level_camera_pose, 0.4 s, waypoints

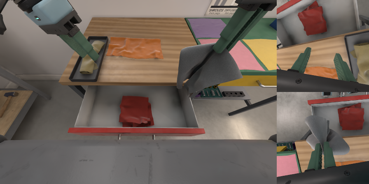R 182 126 188, -1 100 -6, -99 -2 -14, 7. L -148 185 235, 32 95 -1, -80 27 53, 54. Base. Head 0 60. Camera 1123, 0 87 50, 100 0 0
R546531297499600494401498486007 L463546309532595499420527553054 B500500500 E500500

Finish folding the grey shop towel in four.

R539529307499600497403498477005 L466538316545589500438531572054 E500499
